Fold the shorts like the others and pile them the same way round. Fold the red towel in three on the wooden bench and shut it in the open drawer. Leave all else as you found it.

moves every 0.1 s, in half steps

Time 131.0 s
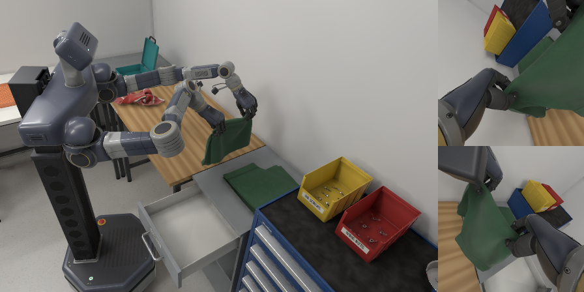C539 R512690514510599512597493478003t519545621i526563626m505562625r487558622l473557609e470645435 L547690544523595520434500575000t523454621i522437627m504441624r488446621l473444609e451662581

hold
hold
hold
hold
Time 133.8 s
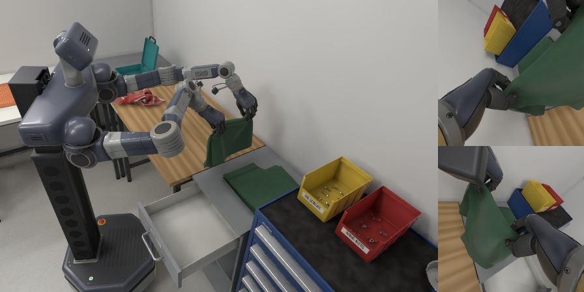C539 R512690514510599512597493478003t519545621i526563626m505562625r487558622l473557609e470645435 L547690544523595520434500575000t524454621i522437627m504441624r488446621l473444609e451662581

hold
hold
hold
R494498499 L496500501
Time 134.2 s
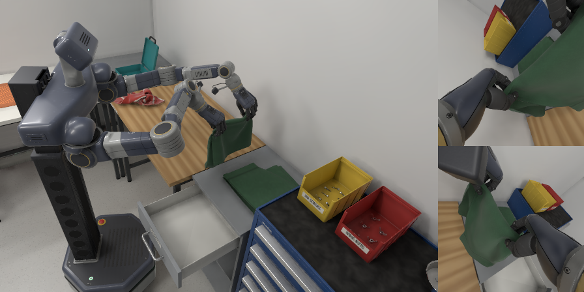C539 R512690514510599512597493478003t519545621i526563626m505562625r487558622l473557609e470645435 L547690544523595520434500575000t524454621i522437627m504441624r488446621l473444609e451662581

L494500502 B501499500
R493498504 L492498506 B501497499
R491498505 L492498506 B502496499
R490498506 L491500508 B503496499
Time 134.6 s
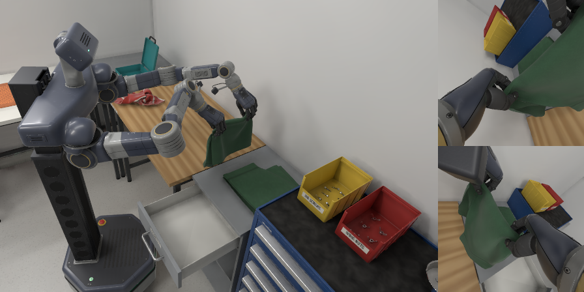C539 R512690514510599512597493477003t519545621i526563626m505562625r487558622l473557609e471645435 L547690544523595520434501575000t524454621i522437627m504441624r488446621l473444609e451663581

R489498509 L489500512 B503495499
R487500513 L487500516500498500500 B503493499
R484498516 L484498516 B504492499
R483498514 L483498517 B505491499
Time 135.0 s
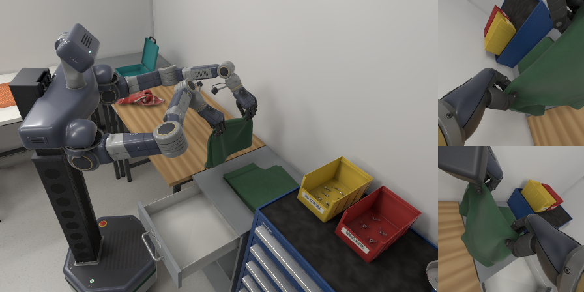C539 R512690514510599512597493477003t519545621i526563626m505562625r487558622l473557609e473645435 L547690544523595519434501575000t524454621i522437627m504441624r488446621l473444609e451663582

R483498517 L483500520 B505491498
R483498520500498500500 L482500523 B506490498
R481498521 L479498525500498500500 B506489498
R481498524 L479498528 B507488498
